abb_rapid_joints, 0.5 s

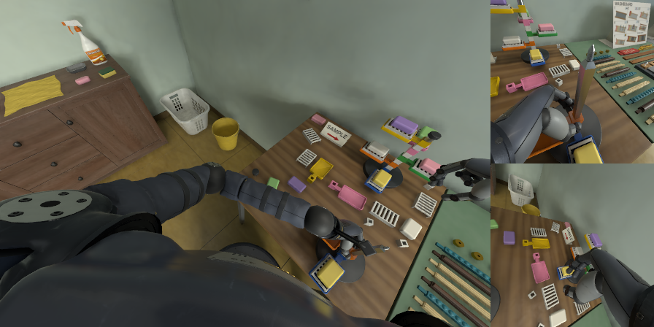R joints 40 102 -45 121 95 -44 4, 429 -400 1086, 0 3 -100, 94 33 0, 22, tips 15 29 124, 24 65 125, 6 66 126, -10 40 66, -22 39 59. L joints 45 -3 -93 96 27 -51 82, 261 -279 891, -43 -44 -79, -79 60 9, 22, tips 15 -28 124, 24 -64 126, 7 -65 125, -10 -43 56, -22 -42 51. Torso joints 770. Base. Head 18 57. Camera 116 22 1467, 51 17 -84, 31 -95 0
T_ROB_R: MoveAbsJ [40.4,102.4,-45.1,120.8,95.3,-44.5,3.7], vmax, fine, tool0;
T_ROB_R: g_MoveTo 21.9;
T_ROB_R: Set_thumb [14.7,28.6,124.5];
T_ROB_R: Set_index [24.1,65.5,125.3];
T_ROB_R: Set_middle [6.0,65.6,125.7];
T_ROB_R: Set_ring [-10.1,40.4,66.0];
T_ROB_R: Set_little [-21.7,39.3,59.2];
T_ROB_L: MoveAbsJ [44.5,-2.9,-92.8,96.3,26.6,-51.0,81.7], vmax, fine, tool0;
T_ROB_L: g_MoveTo 21.6;
T_ROB_L: Set_thumb [14.8,-27.8,124.2];
T_ROB_L: Set_index [23.6,-64.2,125.8];
T_ROB_L: Set_middle [6.6,-64.5,125.0];
T_ROB_L: Set_ring [-10.0,-43.2,55.9];
T_ROB_L: Set_little [-21.9,-41.9,50.6];
Set_torso [769.6];
Set_base [0.0,0.0,0.0];
Set_head [18.0,57.4];

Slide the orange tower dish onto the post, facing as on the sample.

T_ROB_R: MoveAbsJ [38.8,85.9,-52.5,97.9,121.3,-56.9,-45.6], vmax, fine, tool0;
T_ROB_R: g_MoveTo 34.3;
T_ROB_R: Set_thumb [14.7,22.8,124.4];
T_ROB_R: Set_index [24.1,71.0,125.3];
T_ROB_R: Set_middle [6.0,71.0,125.7];
T_ROB_R: Set_ring [-10.1,40.4,66.2];
T_ROB_R: Set_little [-20.9,39.1,58.9];
T_ROB_L: MoveAbsJ [44.7,-2.8,-92.8,96.6,26.9,-51.2,81.8], vmax, fine, tool0;
T_ROB_L: g_MoveTo 32.0;
T_ROB_L: Set_thumb [14.8,-22.2,124.2];
T_ROB_L: Set_index [23.6,-70.9,125.8];
T_ROB_L: Set_middle [6.3,-69.7,125.1];
T_ROB_L: Set_ring [-10.0,-42.8,56.9];
T_ROB_L: Set_little [-21.2,-41.1,51.1];
